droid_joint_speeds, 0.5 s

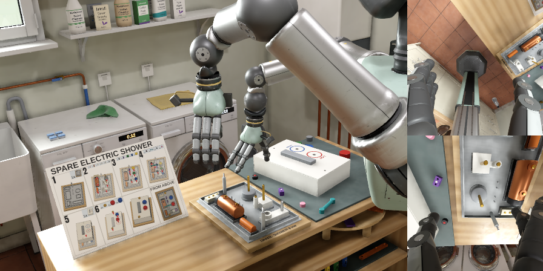R joints 94 78 -107 100 -73 -2 59, 456 -490 163, 6 2 -100, 61 79 5, 124, tips 0 -72 145, 23 99 133, 0 70 147, -23 102 130. L joints 138 3 -117 94 -63 46 -89, 485 -27 438, 0 0 -100, 0 -100 0, 126, tips 0 76 145, 23 -74 147, 0 -74 147, -23 -74 147. Torso joints 908. Base. Camera 232 1002 903, 24 -89 -38, -97 -23 -6

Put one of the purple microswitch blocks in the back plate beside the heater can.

[-0.12, 0.40, -0.04, 0.18, 0.28, -0.06, -1.19, 0.28, 0.000, 0.023, 0.000, 0.000, 0.000, 0.000, 0.000, -0.034, 0.000, 0.000, 0.000, 0.000, 0.00, 0.00, 0.00, 0.00, 0.00, 0.00, 0.00, 0.00, 0.000, 0.000, 0.000, 0.000, 0.000, 0.000, 0.000, 0.000, 0.000, 0.000, 0.000, 0.000, 0.000, 0.000, 0.000, 0.000]
